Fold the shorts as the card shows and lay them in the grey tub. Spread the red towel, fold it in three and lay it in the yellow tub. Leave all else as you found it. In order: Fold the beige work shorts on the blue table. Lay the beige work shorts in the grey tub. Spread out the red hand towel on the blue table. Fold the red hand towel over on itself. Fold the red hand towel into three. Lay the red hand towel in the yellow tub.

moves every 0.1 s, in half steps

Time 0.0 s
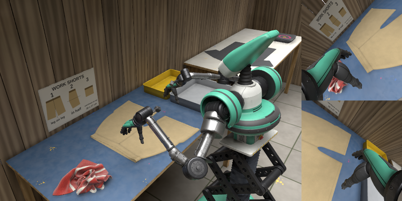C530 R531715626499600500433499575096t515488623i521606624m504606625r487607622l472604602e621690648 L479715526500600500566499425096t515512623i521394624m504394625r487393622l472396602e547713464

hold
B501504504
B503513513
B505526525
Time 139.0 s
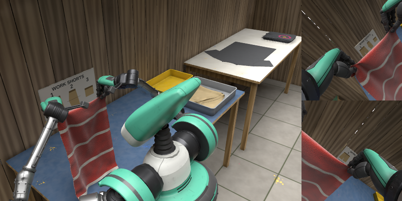C530 R442648522460588526426452548001t514536625i522551626m502552627r487547622l472549610e525677540 L407648478479588543538548421000t517463624i522448626m502450626r488453622l472451609e406665370

R511452499503500505500 L511450499506500502500
R509456498503500505500 L509454498504500501500
R509460498503500503500 L511458499504500501500
R511466499503500503500 L509466498504500501500
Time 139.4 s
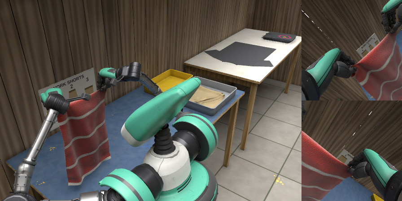C530 R444639521458586528428449547001t514536625i522551626m502553627r487547622l472549610e523672539 L409638478478586546537551422000t517463624i522448626m502450626r488453622l472451609e406661373

R508472500 L507472498
R504482499501500502500 L505484497501500502500
hold
R500500500
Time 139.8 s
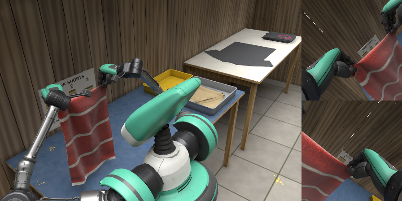C530 R445635521456585529428448546001t514536625i522551626m502553627r487547622l472549610e522670539 L410635478477585547537552423000t517463624i522448626m502450626r488453622l472451609e406660374

hold
hold
hold
hold
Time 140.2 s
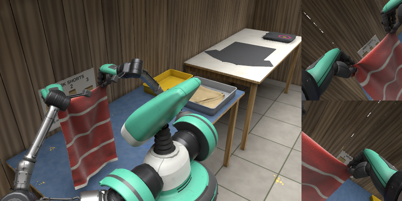C530 R445635521456585529428448546001t514536625i522551626m502553627r487547622l472549610e522670539 L410635478477585547537552423000t517463624i522448626m502450626r488453622l472451609e406660374

hold
hold
hold
hold
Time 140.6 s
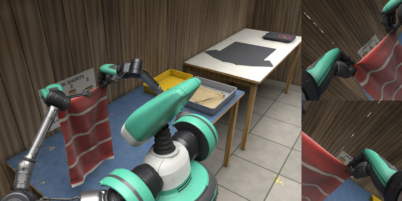C530 R445635521456585529428448546001t514536625i522551626m502553627r487547622l472549610e522670539 L410635478477585547537552423000t517463624i522448626m502450626r488453622l472451609e406660374

hold
hold
hold
hold
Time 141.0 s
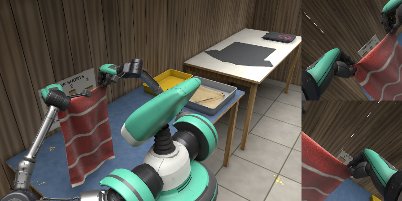C530 R445635521456585529428448546001t514536625i522551626m502553627r487547622l472549610e522670539 L410635478477585547537552423000t517463624i522448626m502450626r488453622l472451609e406660374

hold
hold
hold
hold
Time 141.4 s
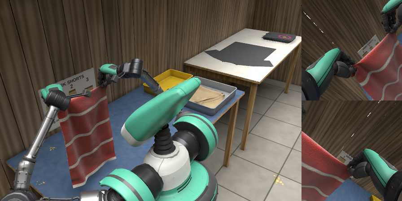C530 R445635521456585529428448546001t514536625i522551626m502553627r487547622l472549610e522670539 L410635478477585547537552423000t517463624i522448626m502450626r488453622l472451609e406660374

hold
hold
hold
hold
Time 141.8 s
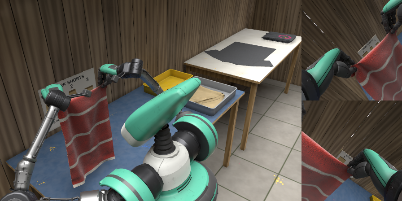C530 R445635521456585529428448546001t514536625i522551626m502553627r487547622l472549610e522670539 L410635478477585547537552423000t517463624i522448626m502450626r488453622l472451609e406660374

hold
hold
hold
hold
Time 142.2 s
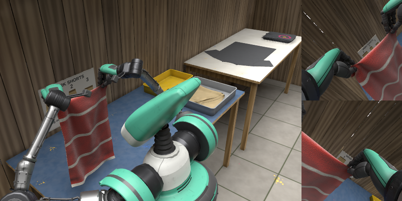C530 R445635521456585529428448546001t514536625i522551626m502553627r487547622l472549610e522670539 L410635478477585547537552423000t517463624i522448626m502450626r488453622l472451609e406660374

hold
hold
hold
hold
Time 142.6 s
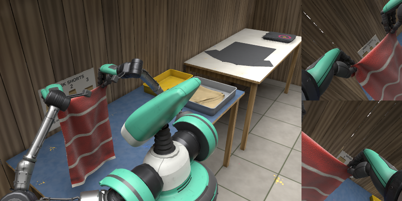C530 R445635521456585529428448546001t514536625i522551626m502553627r487547622l472549610e522670539 L410635478477585547537552423000t517463624i522448626m502450626r488453622l472451609e406660374

hold
hold
hold
hold
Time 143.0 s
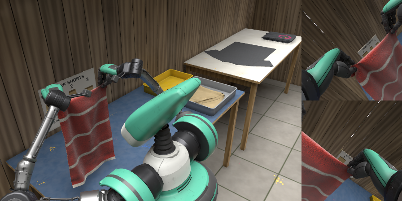C530 R445635521456585529428448546001t514536625i522551626m502553627r487547622l472549610e522670539 L410635478477585547537552423000t517463624i522448626m502450626r488453622l472451609e406660374

hold
hold
hold
B500499500
B498495500
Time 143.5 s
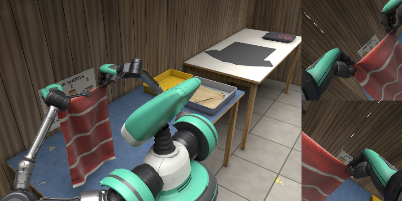C530 R445635521456585529428448546001t514536625i522551626m502553627r487547622l472549610e522670539 L410635478477585547537552423000t517463624i522448626m502450626r488453622l472451609e406660374

B496490500
B494485500
B493480500
B491476501
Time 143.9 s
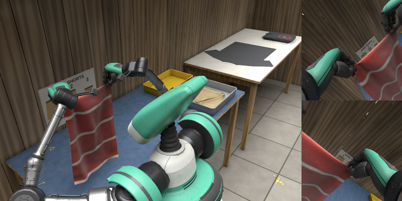C530 R451635525456585529428448546001t514536625i522551626m502553627r487547622l472549610e528670542 L417635481477585547537552423000t517463624i522448626m502450626r488453622l472451609e412660377

B489471501
B488467501
B486463501
B485460501
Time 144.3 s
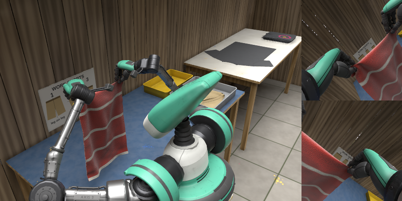C530 R464635533456585529428448546001t514536625i522551626m502553627r487547622l472549610e540670550 L430635489477585547537552423000t517463624i522448626m502450626r488453622l472451609e425660384

B484457500
B483454500
B482451501
B481449502
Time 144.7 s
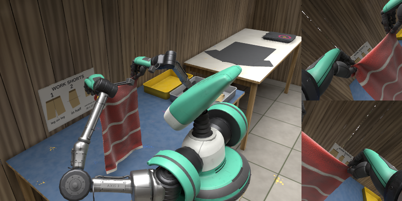C530 R483635544456585529428448546001t514536625i522551626m502553627r487547622l472549610e558670561 L448635500477585547537552423000t517463624i522448626m502450626r488453622l472451609e443660395

B480448501
B480447501
B480446501
B480446501
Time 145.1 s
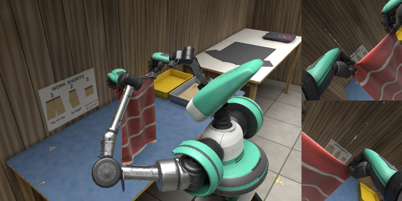C530 R504635556456585528428448545001t514536625i522551626m502553627r487547622l472549610e579670573 L470635512477585547537552423000t517463624i522448626m502450626r488453622l472451609e464660407

B480447501
B481448501
B481449501
B481450501
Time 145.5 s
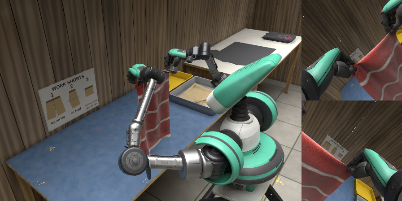C530 R524635569456585528428448545001t514536625i522551626m502553627r487547622l472549610e599670586 L490635525476585547538552424000t517463624i522448626m502450626r488453622l472451609e485660419

B482452501
B484455501
B485459500
B485462500
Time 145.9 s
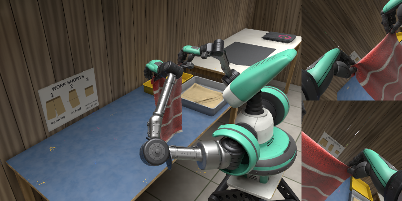C530 R542635579456585528428448545001t514536625i522551626m502553627r487547622l472549610e617670597 L508635535476585547538552424000t517463624i522448626m502450626r488453622l472451609e503660430

B487466501
B489470501
B490474500
B492478500
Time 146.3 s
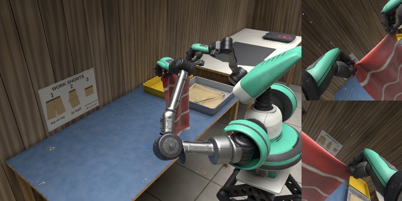C530 R553635586456585528428448545001t514536625i522551626m502553627r487547622l472549610e629670604 L519635542476585547538552424000t517463624i522448626m502450626r488453622l472451609e516660437

B494483501
B495488501
B497493500
hold
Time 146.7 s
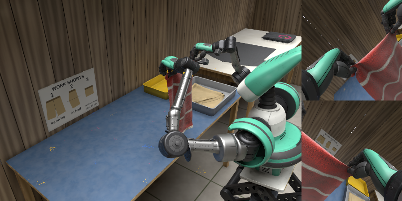C530 R557635588456585528428448545001t514536625i522551626m502553627r487547622l472549610e634670607 L523635544476585547538552424000t517463624i522448626m502450626r488453622l472451609e521660440

hold
hold
hold
hold
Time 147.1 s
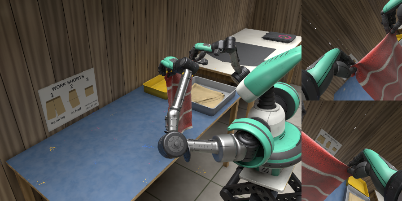C530 R557635588456585528428448545001t514536625i522551626m502553627r487547622l472549610e634670607 L523635544476585547538552424000t517463624i522448626m502450626r488453622l472451609e521660440

hold
hold
hold
hold
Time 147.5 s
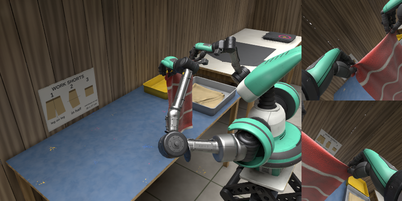C530 R557635588456585528428448545001t514536625i522551626m502553627r487547622l472549610e634670607 L523635544476585547538552424000t517463624i522448626m502450626r488453622l472451609e521660440

hold
hold
R502508499 L502508501
R502516499 L502518501
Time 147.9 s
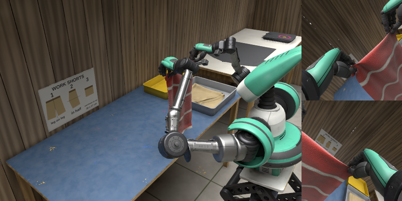C530 R557636588456585528428448545001t514536625i522551626m502553627r487547622l472549610e635670607 L523636544476585547538552424000t517463624i522448626m502450626r488453622l472451609e521660440

R504522501500502500500 L502524501500502500500
R504526499 L499526502
R502530499 L499528502500502500500
R502532501500502500500 L499532502
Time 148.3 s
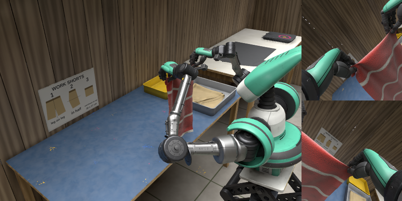C530 R557642588456585528428448546001t514536625i522551626m502553627r487547622l472549610e637674608 L523642544477585547537552423000t517463624i522448626m502450626r488453622l472451609e521663438

R499536502 L497536503
R497536503 L495538505
R492536508499500498500 L489536510499500498500
R484536512497500497500 L484536514497500497500
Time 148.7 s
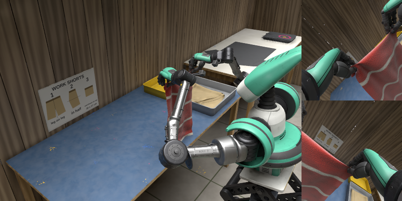C530 R556650589457586528428449547001t514536625i522551626m502553627r487547622l472549610e639679609 L521650546478586546538551423000t517463624i522448626m502450626r488453622l472451609e521667436

R479536517497500497500 L479536517496500499500
R476536521 L476536519496500499500
R474536522499500498500 L474536520
R474534522499500498500 L472534521498500499500
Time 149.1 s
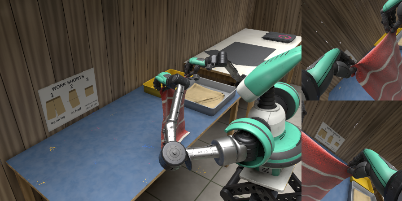C530 R551658594459587527427451548001t514536625i522551626m502553627r487547622l472549610e641684608 L516658550478587544538549422000t517463624i522448626m502450626r488453622l472451609e520670437

R471534523499500498500 L471534523496500499500
R469534523499500498500 L471534525
R469532525499500498500 L469534525496500499500e498506508
R469532525499500498500 L467532524
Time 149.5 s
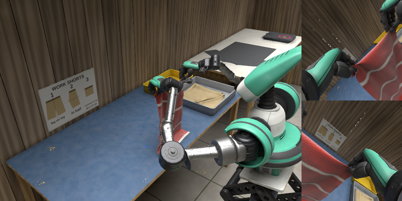C530 R544666599461588526426453548001t514536625i522551626m502553627r487547622l472549610e641687608 L509666556479588542538547420000t517463624i522448626m502450626r488453622l472451609e520673440

R468534527499500498500 L469530525499500498500
R468532527499500498500 L468534527497500497500
R468532527497500497500e497506497 L468532527496500499500
R469534525 L469532525496500499500
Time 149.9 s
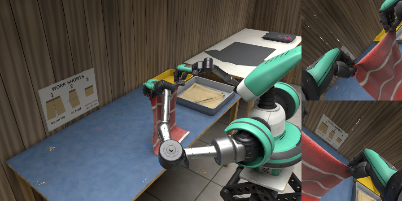C530 R537673605463590524425456549001t514536625i522551626m502552627r487547622l472549610e639689607 L502673561481590540539544419000t517463624i522448626m502450626r488453622l472451609e519675444

R471532523499500498500 L469532523496500499500
R471532523499500498500 L471534523496500499500
R471530523499500498500 L471532523496500499500
R473530524497500497500 L471530523
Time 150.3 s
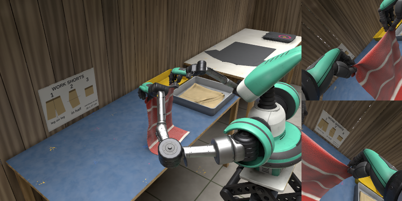C530 R530681610465591522424459550001t514536625i522551626m502552627r487547622l472549610e637691605 L496680566482591537539541418000t517463624i522448626m502450626r488453622l472451609e519677449

R474528522497500497500 L472530521497498497500
R474528520499500498500 L474528520
R476528521499500498500 L476526519496500499500
R478526519499500496500 L477524517496500499500
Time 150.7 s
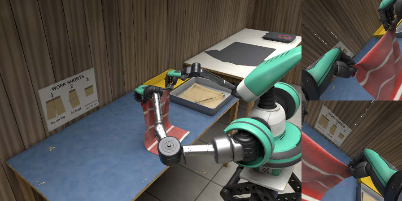C530 R525687614468592521422462550001t514536625i522551626m502552627r487547622l472549610e635693604 L490687571484592534540538417000t517463624i522448626m502450626r488453622l472451609e519679454

R478522519499500496500 L479522517496500499500
R479520517499500498500 L479522515496500499500
R484520514498500499500 L482520514
R486518513499500498500 L484518512498500499500
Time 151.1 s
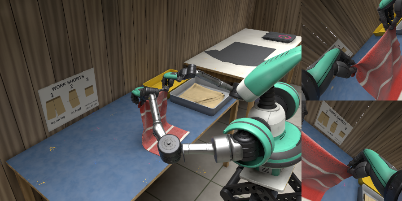C530 R521692618470593519421464551001t514536625i522551626m502552627r487547622l472549610e632693603 L486692574484593532540536416000t517463624i522448626m502450626r488453622l472451609e520680458

R487516511499500498500 L487516511496500499500
R487512509 L487512509
R494506507 L493506504
hold
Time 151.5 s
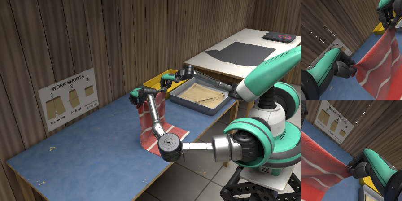C530 R518694619471594519421465551001t514536625i522551626m502552627r487547622l472549610e630693602 L484694576485594531540534415000t517463624i522448626m502450626r488453622l472451609e520680461

R502498501
hold
hold
hold
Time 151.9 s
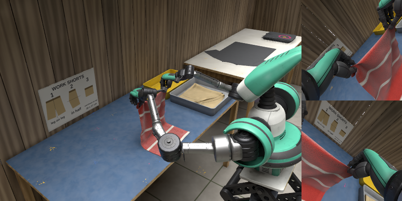C530 R518694619471594519421465551001t514536625i522551626m502552627r487547622l472549610e630693602 L484694576485594531540534415000t517463624i522448626m502450626r488453622l472451609e520680461

hold
hold
R503498497 L503498497 B501500500
R505498495 L505498495 B503500500
R507500496 L505500495 B504500500
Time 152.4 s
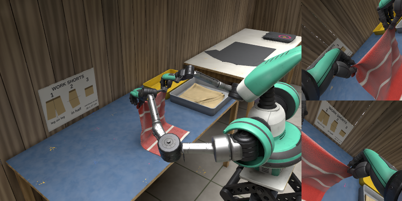C530 R519694619471594519421465551001t514536625i522551626m502552627r487547622l472549610e630693602 L484694575485594531540535415000t517463624i522448626m502450626r488453622l472451609e520680461

R507502496 L505500495 B505500500
R508500492 L508500492 B506500500
R511498490 L511498488 B508500500
R513498489 L514500487 B508500500
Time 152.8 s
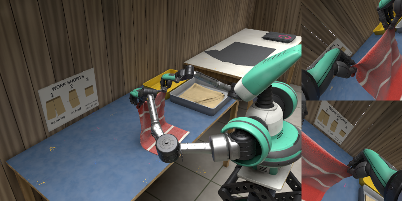C530 R518694619471594519421465551001t514536625i522551626m502552627r487547622l472549610e629694604 L484694576485594531540535415000t517463624i522448626m502450626r488453622l472451609e517681460

R513500489e513496507 L513500489e498494483 B509500500
R516500486499500498500 L514500487 B510499499
R518498486 L517496484 B511499499
R519500484 L519500484 B512500500
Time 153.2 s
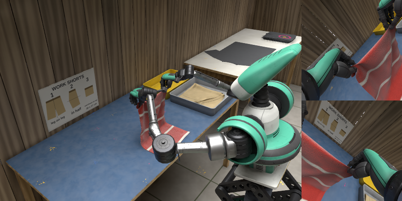C530 R519694619471594519421466551001t514536625i522551626m502552627r487547622l472549610e629694608 L484694576485594531540535415000t517463624i522448626m502450626r488453622l472451609e514680459

R519498482 L519500482 B513500500
R519498482500500500500 L520500480 B514500500
R521500483 L522500481 B514499500
R524500481 L524498481 B515499499
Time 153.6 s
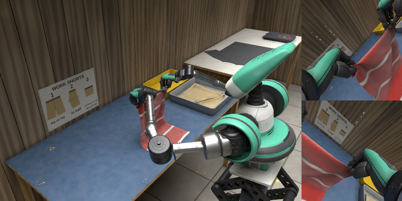C530 R518694619471594519421466551001t514536625i522551626m502552627r487547622l472549610e628695613 L484694576485594531540535415000t517463624i522448626m502450626r488453622l472451609e509681459

R524500479 L524498479 B516499499
R524500479 L524498479 B516500500
R523500477 L522500479 B516500500
R525498478 L525500478 B517500499
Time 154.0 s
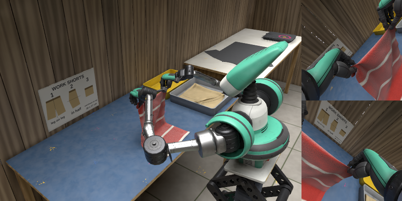C530 R518694619471594519421466551001t514536625i522551626m502552627r487547622l472549610e626697618 L484694576485594531540535415000t517463624i522448626m502450626r488453622l472451609e504681459

R526498478 L525500476 B517499499
R526500478 L526500478 B517499500
R526500478 L526500478 B517499500
R525500478 L526498478 B517500500
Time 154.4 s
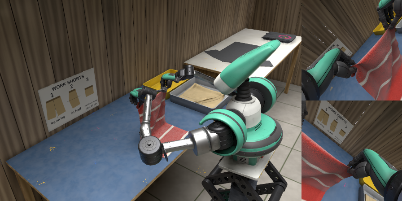C530 R519694620471594519422465552001t514536625i522551626m502552627r487547622l472549610e624697623 L484694576485594531540535415000t517463624i522448626m502450626r488453622l472451609e499682459

R525500478 L525498478 B517500499
R525500478 L525498476 B517500499
R525498478 L525500478501498498500e504492476 B517499500
R524498479 L524500479 B516499500
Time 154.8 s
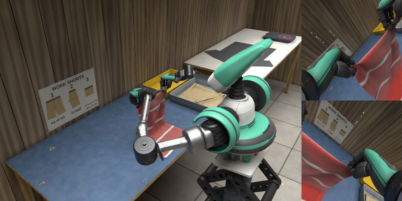C530 R518694619471594519422465552001t514536625i522551626m502552627r487547622l472549610e621698628 L483694576485594531541535415000t517463624i522448626m502450626r488453622l472451609e494681458

R526500480 L524498479 B516499500
R524500479501498498500 L524500479 B515500499
R522498479 L522500479 B515500499
R520498480e511496505 L520500480 B514500500
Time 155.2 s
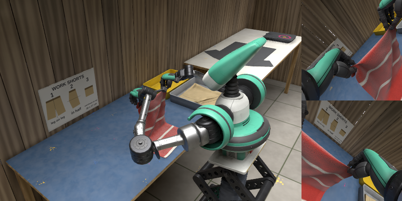C530 R518694620471594519421466551001t514536625i522551626m502552627r487547622l472549610e619698633 L484694576485594532541535416000t517463624i522448626m502450626r488453622l472451609e490680459

R519500482e511496505 L520498480 B514499500
R521500485 L521500483 B513499500
R521498485 L519498484 B512500499
R517498484 L516498486 B511500500
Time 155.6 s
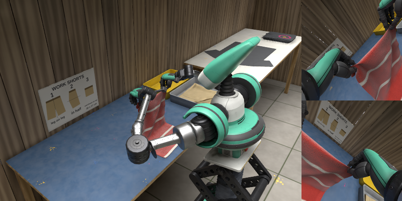C530 R518694620471594519421466551001t514536625i522551626m502552627r487547622l472549610e617698637 L483694577485594531541535416000t517463624i522448626m502450626r488453622l472451609e487680459

R514498485 L514498485 B510500500
R514500487 L514500487 B509500500
R513500489 L515500490 B508500499
R513500491 L511498490 B508499500
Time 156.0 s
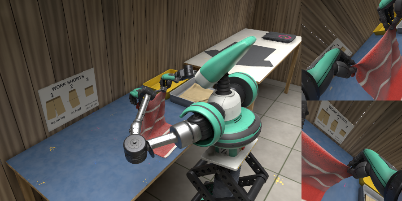C530 R518694620471594519421466551001t514536625i522551626m502552627r487547622l472549610e615698640 L483694576485594531541535415000t517463624i522448626m502450626r488453622l472451609e484680459

R510500492 L508498492 B507499500
R508500494 L508500494498500499500 B505500500
R505500495 L506500493 B503500500
R503498495 B502500500
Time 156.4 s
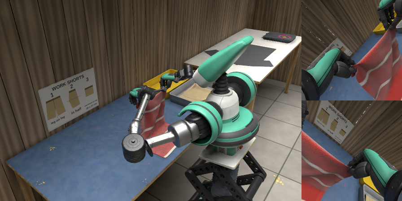C530 R518694620471594519421466551001t514536625i522551626m502552627r487547622l472549610e614698641 L483694577485594531541534415000t517463624i522448626m502450626r488453622l472451609e483679460

L503498497
R502498501
hold
hold
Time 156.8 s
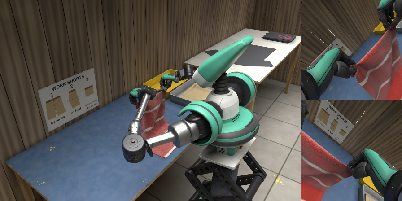C530 R518694620471594519421466551001t514536625i522551626m502552627r487547622l472549610e614698641 L483694576485594531541534415000t517463624i522448626m502450626r488453622l472451609e483679460

hold
hold
hold
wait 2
R495504503 L495504503
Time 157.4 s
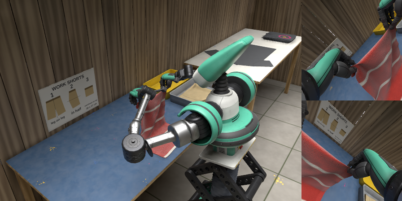C530 R518694620471594519421466551001t514536625i522551626m502552627r487547622l472549610e614698641 L483694576485594531541534415000t517463624i522448626m502450626r488453622l472451609e483679460

R492508506 L490510508498500499500
R489512510499500498500 L487514509
R487516511 L485514510498500499500
R484516512499500498500 L484514512498502499500
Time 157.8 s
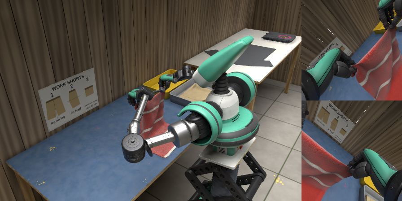C530 R516697622473594518421467551001t514536625i522551626m502552627r487547622l472549610e613699641 L481697578486594530541533415000t517463624i522448626m502450626r488453622l472451609e482680461

R484516512 L482516514498502499500
R482518514499502498500 L482518514498502499500
R481522516 L479520515497500497500
R479522515499500498500 L479524515497500497500
